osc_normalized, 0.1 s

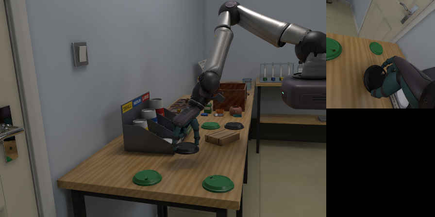R 478 211 65, 0 0 -100, 71 71 0, 51, tips 15 2 125, 15 91 125, 6 44 67, -10 40 60, -22 40 54. Base. Camera 229 1168 427, 31 -92 -22, -95 -31 -5

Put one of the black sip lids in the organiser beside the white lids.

[0.070, -0.130, 0.037, -0.001, 0.002, -0.006, 0.26, 0.000, 0.000, 0.000, 0.000, 0.000, 0.000, 0.000, 0.000, 0.000, 0.000, 0.000, 0.000, 0.000, 0.000, 0.000, 0.000, 0.000, 0.000]
